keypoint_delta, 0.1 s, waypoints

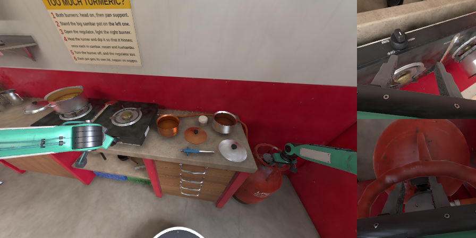R 652 764 412, 1 100 8, -99 0 14, 39. L -353 416 364, -39 69 60, -81 -57 13, 61. Base. Head -1 40. Camera 1364, 0 65 76, 100 0 0

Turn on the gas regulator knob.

R500520501501500497502500499 L500499500 B500499500 E503500
